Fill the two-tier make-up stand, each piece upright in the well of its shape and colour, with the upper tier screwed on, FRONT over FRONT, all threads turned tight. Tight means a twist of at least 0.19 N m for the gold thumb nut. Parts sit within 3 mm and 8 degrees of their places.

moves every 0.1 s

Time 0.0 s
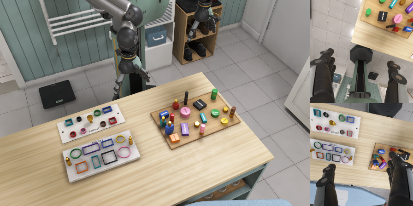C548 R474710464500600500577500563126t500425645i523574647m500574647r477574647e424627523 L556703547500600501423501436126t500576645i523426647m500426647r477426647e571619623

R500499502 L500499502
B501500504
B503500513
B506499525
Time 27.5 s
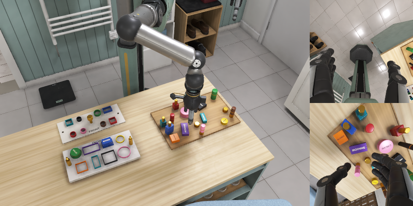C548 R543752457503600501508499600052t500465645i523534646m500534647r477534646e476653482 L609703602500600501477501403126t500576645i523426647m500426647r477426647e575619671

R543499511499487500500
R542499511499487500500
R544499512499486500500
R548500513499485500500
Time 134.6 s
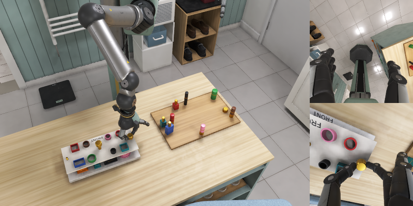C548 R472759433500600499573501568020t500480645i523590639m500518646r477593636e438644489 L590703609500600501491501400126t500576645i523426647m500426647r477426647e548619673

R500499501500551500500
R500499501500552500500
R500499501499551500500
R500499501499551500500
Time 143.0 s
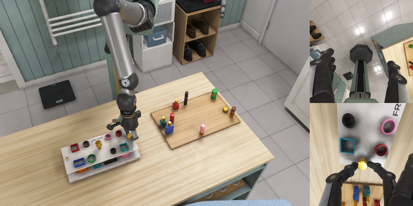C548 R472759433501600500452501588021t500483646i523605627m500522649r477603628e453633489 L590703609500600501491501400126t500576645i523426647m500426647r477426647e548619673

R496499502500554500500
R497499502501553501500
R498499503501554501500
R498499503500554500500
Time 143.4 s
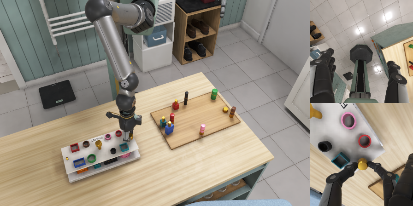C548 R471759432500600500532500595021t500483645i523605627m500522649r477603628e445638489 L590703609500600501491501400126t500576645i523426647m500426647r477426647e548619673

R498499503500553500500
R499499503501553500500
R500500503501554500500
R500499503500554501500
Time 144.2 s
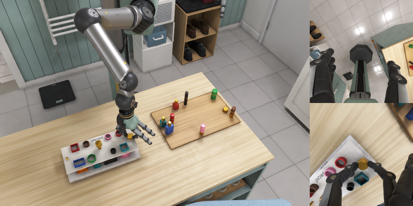C548 R471759433500600500593500463021t500484645i523605627m500522649r477603628e434649489 L590703609500600501491501400126t500576645i523426647m500426647r477426647e548619673

R502499501500554500500e490518498
R502499501500553500500
R502499500500552500500
R502499500500552500500
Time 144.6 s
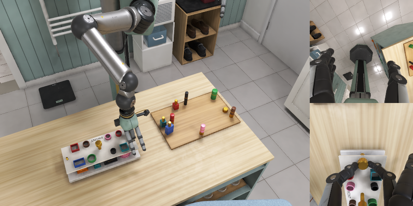C548 R471759434500600500536500407020t500484645i523605627m500522649r477603628e430656488 L590703609500600501491501400126t500576645i523426647m500426647r477426647e548619673

R502499499500549500500
R501499499500530500500
R500499499499510500500
hold
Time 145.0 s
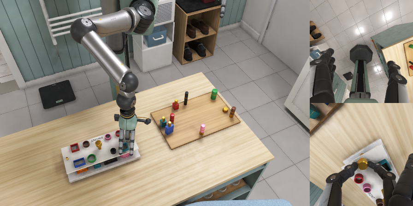C548 R471759434500600500490500401020t500484645i523605627m500522649r477603628e428660488 L590703609500600501491501400126t500576645i523426647m500426647r477426647e548619672

hold
Rt500506498m500496499
Rt500502500m500498500
R500499498t500499500m500501500
R500500498500496500500
R499500498500478499500m500502500
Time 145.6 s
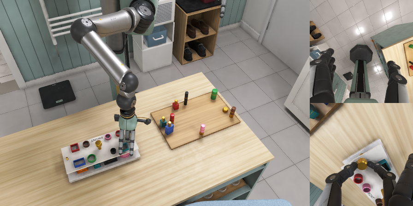C548 R471759434500600500492500400023t500481646i523605627m500522649r477603628e429660487 L590703609500600501491501400126t500576645i523426647m500426647r477426647e548619672

R499499499499458499500t500500499m500502500
R499499500499448500500t500499499m500504500
R499499500500446500500t500494499i500499501m500505499
R499499500500446499500t500493499m500502499r500500501
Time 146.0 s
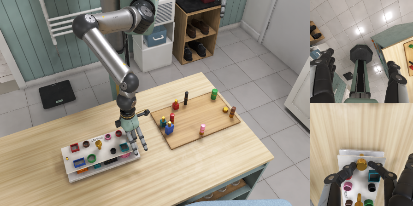C548 R471759433500600500559500419029t500479646i523605627m500526649r477603628e432654488 L590703609500600501491501400126t500576645i523426647m500426647r477426647e548619673

R499498501500446499500t500494499i500498502m500499498e507489501
R499498501499447499500t500498500
R500499501499447499500m500498499
R499499502500448500500t500501500
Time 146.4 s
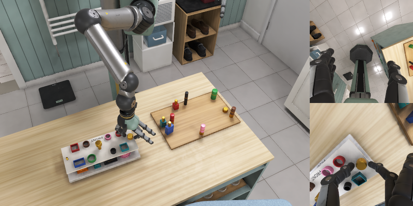C548 R472759433500600500599500488033t500474645i523603629m500525647r477603629e435648488 L590703609500600501491501400126t500576645i523426647m500426647r477426647e548619673

R499499501500447500500m500499500
R499499501500447500500
R499499501499447500500
R499498501499448499500
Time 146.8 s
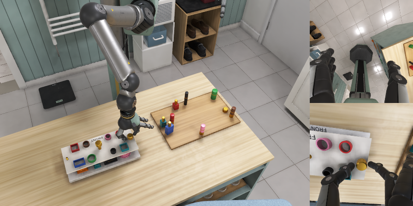C548 R472759433500600500577500564032t500474645i523603629m500524647r477603629e441642488 L590703609500600501491501400126t500576645i523426647m500426647r477426647e548619672

R499499501500447499500
R499499501500447500500
R499499501500447500500
R499499501500447499500
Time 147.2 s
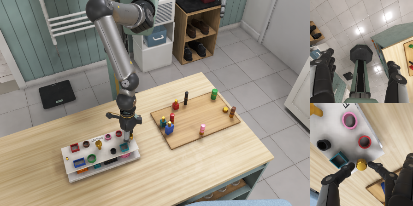C548 R471759433500600500506500600031t500475645i523603629m500524647r477603629e448637488 L590703609500600501491501400126t500576645i523426647m500426647r477426647e548619673

R499499501500447499500
R499499501499447499500
R499499501499447500500
R499498501500447500500
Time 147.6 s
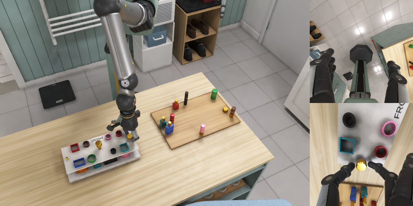C548 R471759433500600500431500572031t500475645i523603629m500524647r477603629e456632488 L590703609500600501491501400126t500576645i523426647m500426647r477426647e548619673

R499498501500448499500e515495498
R499499501500447499500
R499499501500446500500
R499499501499447500500
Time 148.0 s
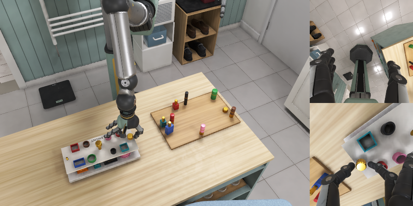C548 R471759433500600500400500499031t500475645i523603629m500524647r477603629e464629488 L590703609500600501491501400126t500576645i523426647m500426647r477426647e548619673

R499499501499448499500
R499499502500447499500
R499499501500451500500
R499499501500470500500
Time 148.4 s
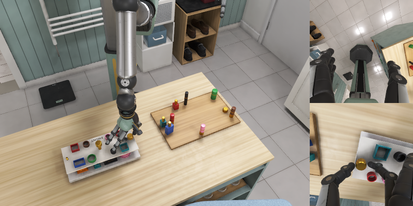C548 R472759433500600500429500429031t500475645i523603629m500524647r477603629e473628488 L590703609500600501491501400126t500576645i523426647m500426647r477426647e548619673

R499499501
R498499501500499500500
hold
Rt500504501i500502498m500498501r500501499
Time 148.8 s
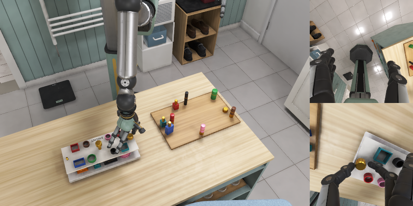C548 R471759433500600500436500423031t500475645i523603629m500524647r477603629e474628487 L590703609500600501491501400126t500576645i523426647m500426647r477426647e548619673

Rt500503502
Rt500503501m500498501
Rt500505500m500497500
Rt500506499m500497500
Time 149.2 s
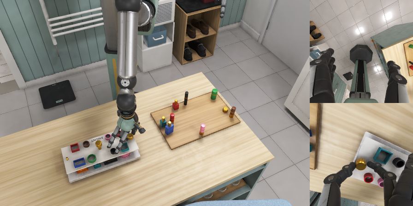C548 R471759433500600500436500423025t500478646i523605627m500521648r477604628e474628487 L590703609500600501491501400126t500576645i523426647m500426647r477426647e548619673

Rm500497500
Rt500506499m500497500
Rt500506500m500496500
Rt500506499
Rt500507499m500496499
Rt500509498m500496499
Rt500510497
Rt500510496
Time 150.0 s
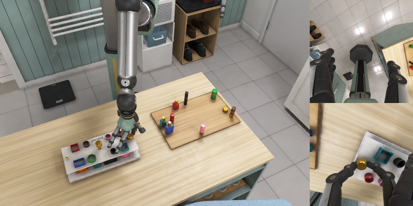C548 R472759433500600500436500423020t500481647i523605627m500519648r477604628e474628487 L590703609500600501491501400126t500576645i523426647m500426647r477426647e548619673

R498499500500503500500t500510496
R498499500499522500500t500510496
R498499499499543500500
R499498499500552500500
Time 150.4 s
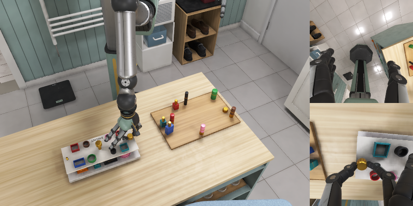C548 R472759434500600500410500456020t500482646i523605627m500519648r477604628e471628488 L590703609500600501491501400126t500576645i523426647m500426647r477426647e548619673

R499498500500555500500e476505501
R498499500500555500500
R498499500500554500500
R499498500500553501500
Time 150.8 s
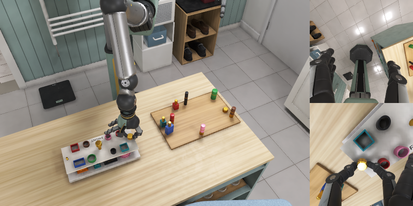C548 R472759433500600500407500536020t500482646i523605627m500520648r477604628e461630488 L590703609500600501491501400126t500576645i523426647m500426647r477426647e548619673

R499498500500554501500
R499499501500553500500
R499499501500553500500
R499499501500554500500
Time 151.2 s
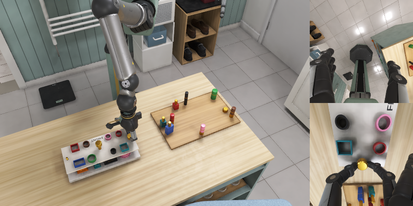C548 R472759433500600500463500593020t500483646i523605627m500521649r477604628e453634488 L590703609500600501491501400126t500576645i523426647m500426647r477426647e548619673

R499499501500553500500
R499499501500553500500
R500499501500553501500
R500499501500552501500
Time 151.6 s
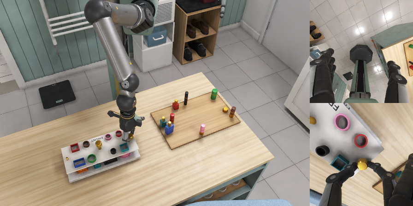C548 R472759432500600500542500591020t500483645i523605627m500521649r477604628e446639488 L590703609500600501491501400126t500576645i523426647m500426647r477426647e548619673

R500499501500552500500
R500498501500552500500
R500498501500553500500
R500499501499552500500
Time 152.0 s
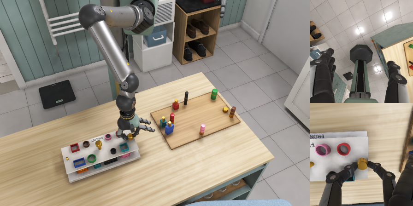C548 R471759432500600500595500532020t500483645i523605627m500521649r477604628e440644488 L590703609500600501491501400126t500576645i523426647m500426647r477426647e548619673

R501499501500552500500e486517499
R501498501500553500500
R501498501500554500500
R501499500500552500500
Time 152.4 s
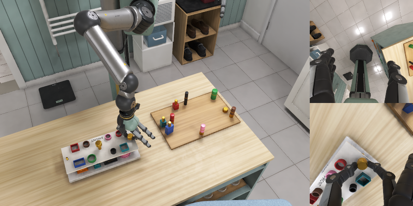C548 R471760433500600500588500453020t500483646i523605627m500521649r477604628e434651488 L590703609500600501491501400126t500576645i523426647m500426647r477426647e548619672

R501499500500552500500
R501498500499553500500
R501498500499553500500
R501499500500553500500
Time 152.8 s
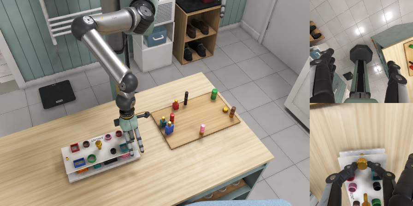C548 R471760433500600500528500404020t500483646i523605627m500520649r477604628e430657488 L590703609500600501491501400126t500576645i523426647m500426647r477426647e548619672

R501499499500549500500
R501498499500531500500
R500498498499511500500
hold
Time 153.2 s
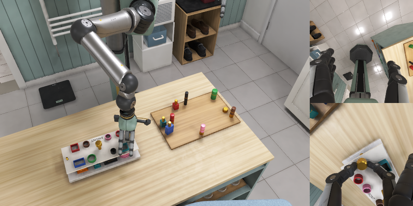C548 R471760434500600500490500401020t500482646i523605627m500520648r477604628e428660488 L590703609500600501491501400126t500576645i523426647m500426647r477426647e548619672

hold
Rt500507498m500496499
Rt500502500m500499500
R501498498t500499500m500501500
R501498499500496500500
R501498499500478499500t500500499m500502500
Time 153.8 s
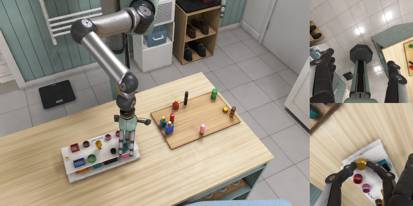C548 R471759433500600500492500400023t500480646i523605627m500520649r477604628e429660487 L590703609500600501491501400126t500576645i523426647m500426647r477426647e548619672

R501498499499457499500t500500499
R500498500499448500500t500499499m500504500
R498498501499446500500t500496499i500499501m500505499e507488500
R498499500500446499500t500495498m500503498r500499501
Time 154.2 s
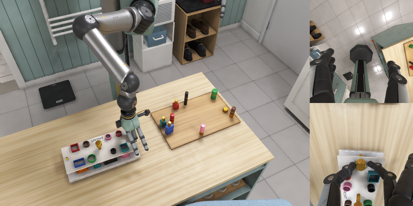C548 R472759433500600500560500420029t500477646i523605627m500524648r477604628e431655488 L590703609500600501491501400126t500576645i523426647m500426647r477426647e548619673

R498499500500448499500i500498502
R499499501500448500500t500499499m500499499
R499499502499447500500
R499499502499446500500
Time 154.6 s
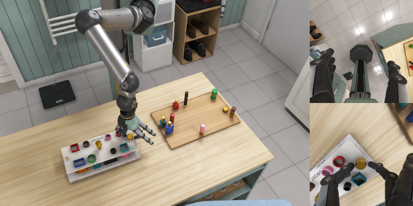C548 R472759433500600500599500488033t500474645i523603629m500524647r477603629e435649488 L590703609500600501491501400126t500576645i523426647m500426647r477426647e548619672

R499498501500447500500
R499498501500447499500
R499499501500448499500
R499499501500447500500
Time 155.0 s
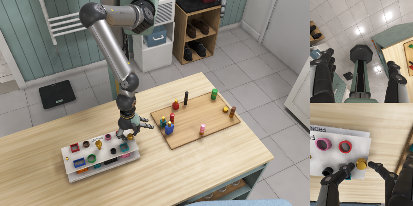C548 R472759433500600500577500564032t500474644i523603629m500524647r477603629e441642488 L590703609500600501491501400126t500576645i523426647m500426647r477426647e548619673

R499499501499446500500
R499499501499448499500
R499499501500448499500t500500501e513492499
R499499501500447500500
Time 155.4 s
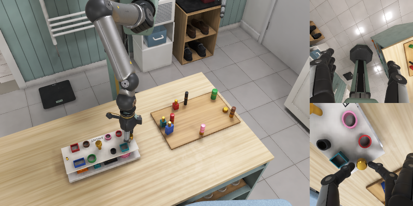C548 R472759433500600500506500600031t500475644i523603629m500524647r477603629e447637488 L590703609500600501491501400126t500576645i523426647m500426647r477426647e548619673

R499499501500447500500
R499499501500447500500
R499499501499447499500
R499498501499447499500
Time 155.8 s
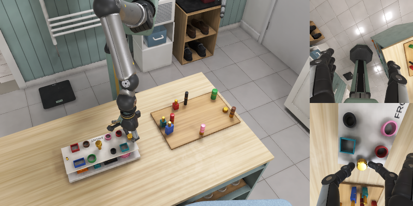C548 R472759433500600500432500573031t500475645i523603629m500524647r477603629e455633488 L590703609500600501491501400126t500576645i523426647m500426647r477426647e548619673

R499498501500447500500
R499499501500447500500
R499499501500448499500
R499499501500447499500
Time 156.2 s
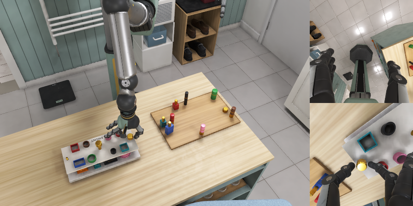C548 R472759433500600500400500500031t500475645i523603629m500524647r477603629e464630488 L590703609500600501491501400126t500576645i523426647m500426647r477426647e548619673

R499499501500447500500e517497498
R499499501499446500500
R499499501500451499500
R499499501500470499500
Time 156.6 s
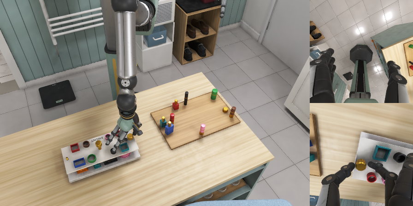C548 R472759433500600500429500429031t500475645i523603629m500524647r477603629e472628487 L590703609500600501491501400126t500576645i523426647m500426647r477426647e548619673

hold
R498499502500499500500
hold
R499499501t500504501i500502498m500498501r500501499
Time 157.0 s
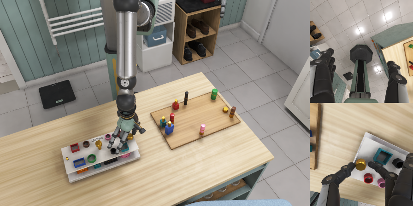C548 R472759433500600500436500423031t500475645i523603629m500524647r477603629e473628487 L590703609500600501491501400126t500576645i523426647m500426647r477426647e548619673

hold
Rt500504501m500498501
Rt500505500m500497501
Rt500506499m500497500
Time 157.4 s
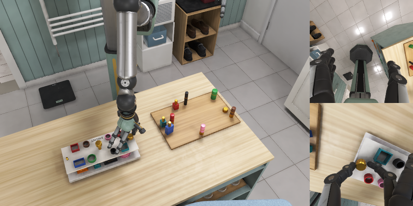C548 R472759433500600500436500423026t500478646i523605627m500522648r477604628e473628487 L590703609500600501491501400126t500576645i523426647m500426647r477426647e548619673

Rt500507499m500496500
Rt500508498m500496499
Rt500508498m500496499
Rt500509497m500496499
Rt500509497
Rt500510497
hold
Rt500510496
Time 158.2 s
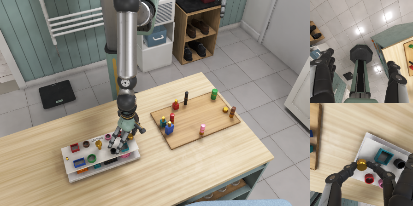C548 R472759433500600500436500423020t500481646i523605627m500519648r477604628e473628487 L590703609500600501491501400126t500576645i523426647m500426647r477426647e548619673

R498498500499504500500
R497498499499522500500
R497498499500542500500
R497498499500552500500
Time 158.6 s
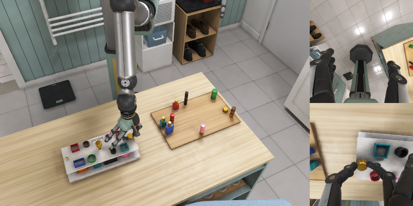C548 R472759433501600500410501457020t500482646i523605627m500520648r477604628e469629488 L590703609500600501491501400126t500576645i523426647m500426647r477426647e548619673

R497498499500554501500
R497498500500554501500
R497498500500554500500
R497498500500553500500
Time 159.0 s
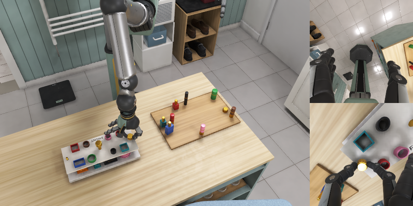C548 R472759433501600500407500536020t500482645i523605627m500520648r477604628e461631488 L590703609500600501491501400126t500576645i523426647m500426647r477426647e548619673

R497498501500553500500
R497498501500554501500
R498499501500554501500
R498499501500554500500e480512500
